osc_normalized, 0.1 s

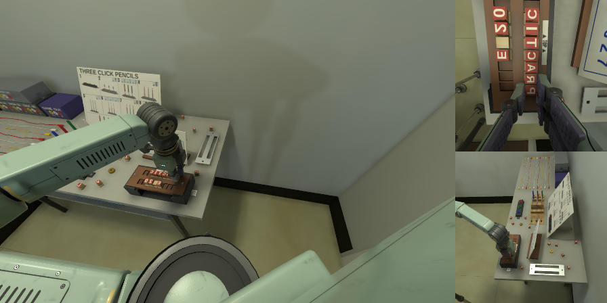R 591 5 865, 8 5 -100, 82 -57 4, 15. Base. Camera 228 -32 1345, 61 -27 -75, -41 -91 0

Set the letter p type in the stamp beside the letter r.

[0.004, -0.007, -0.006, 0.021, -0.008, 0.000, 1.00, 0.000, 0.000, 0.000]
